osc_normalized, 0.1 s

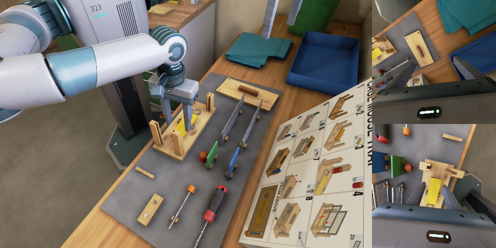R 544 -49 891, 1 0 -100, -91 -42 -1, 56. L 557 385 1057, 0 0 -100, 0 100 0, 128. Base. Camera 904 -269 1362, -55 38 -75, 63 78 -7

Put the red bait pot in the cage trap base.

[0.079, 0.004, 0.104, 0.008, 0.011, 0.272, 0.12, 0.000, 0.000, 0.000, 0.000, 0.000, 0.000, -1.00, 0.000, 0.000, 0.000]
